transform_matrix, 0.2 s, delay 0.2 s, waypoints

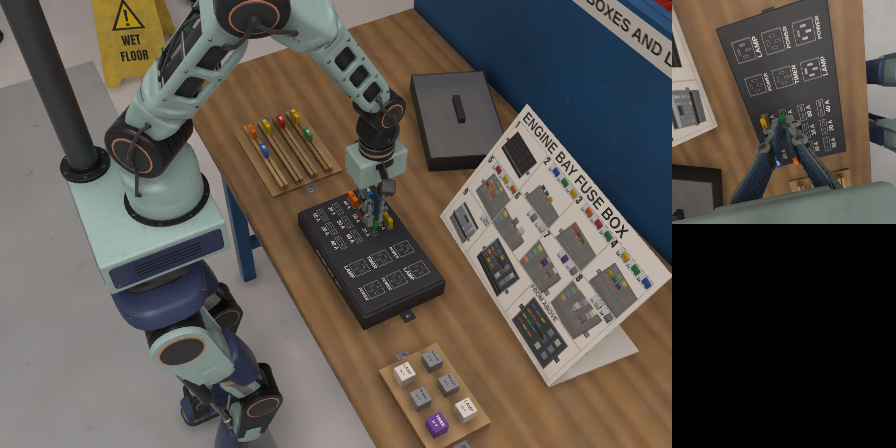R 383 -120 97, 0 0 -100, -100 -1 0, 8. Base. Camera -72 -873 1156, 28 56 -78, 89 -45 -1
matrix: 0.007 -1.000 -0.001 0.383 -1.000 -0.007 0.002 -0.120 -0.002 0.001 -1.000 0.097; gripper: 0.008
base: 0.000 0.000 0.000

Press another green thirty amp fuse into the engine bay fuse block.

matrix: 0.007 -1.000 0.002 0.383 -1.000 -0.007 -0.003 -0.120 0.003 -0.002 -1.000 0.089; gripper: 0.000
